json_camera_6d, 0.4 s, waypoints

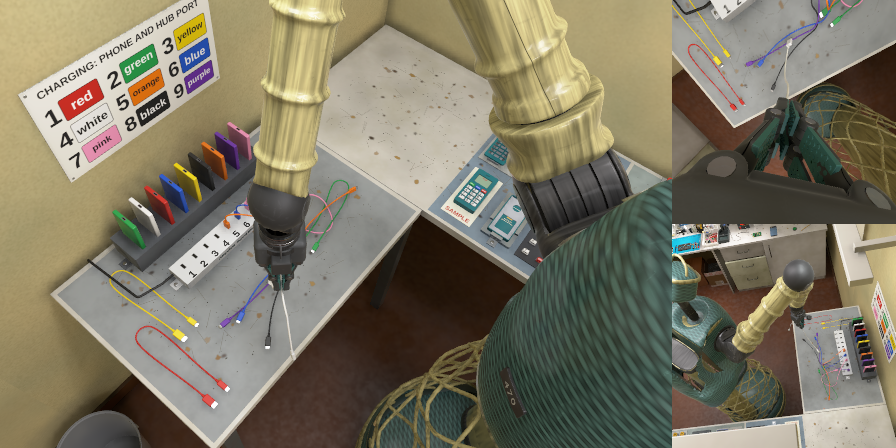R -98 89 915, -8 53 84, 99 -5 12, 2. Camera 1117, 7 -53 -84
{"arm": {"position": [-0.098, 0.089, 0.915], "rotation": [-0.103, -0.845, 0.525, 0.992, -0.046, 0.121], "gripper": 0.002}}

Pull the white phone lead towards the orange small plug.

{"arm": {"position": [-0.107, 0.052, 0.910], "rotation": [-0.539, -0.736, 0.410, 0.839, -0.422, 0.344], "gripper": 0.000}}
